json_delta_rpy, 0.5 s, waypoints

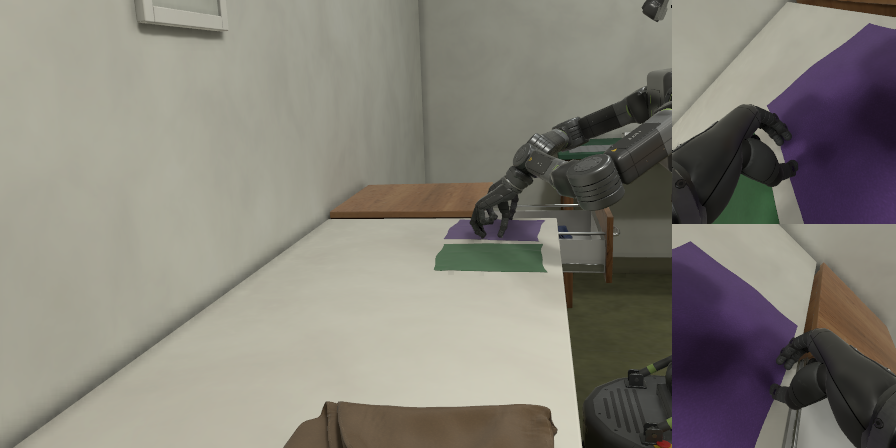R 488 -114 797, 0 0 -100, 100 -8 0, 29, tips 15 25 125, 24 69 125, 6 69 125, -10 40 66, -21 39 60. L 505 110 797, 0 0 -100, -100 8 0, 30, tips 15 -25 124, 24 -69 125, 6 -69 125, -10 -40 66, -22 -39 60. Base. Camera 389 1890 1227, 29 -93 -21, -96 -28 -7

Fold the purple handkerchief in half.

{"right": {"position": {"x": 0.0, "y": 0.3, "z": -5.4}, "grip": 0.31, "thumb": {"thumb_x": -0.2, "thumb_y": -1.1, "thumb_z": -1.1}, "index": {"index_x": 0.3, "index_y": 0.2, "index_z": 0.0}, "middle": {"middle_x": 0.0, "middle_y": -0.1, "middle_z": 0.2}, "ring": {"ring_x": -0.1, "ring_y": 0.1, "ring_z": 0.1}, "little": {"little_x": 0.8, "little_y": 0.0, "little_z": 0.0}}, "left": {"position": {"x": -0.4, "y": 0.1, "z": -6.4}, "thumb": {"thumb_x": 0.1, "thumb_y": 0.2, "thumb_z": 0.0}, "index": {"index_x": 0.0, "index_y": -0.2, "index_z": 0.0}, "middle": {"middle_x": 0.0, "middle_y": -0.2, "middle_z": 0.1}, "ring": {"ring_x": -0.9, "ring_y": -0.1, "ring_z": 0.3}, "little": {"little_x": 0.2, "little_y": 0.0, "little_z": 0.0}}, "base": {"forward": 0.1, "left": -0.2, "turn_left": 0.0}}
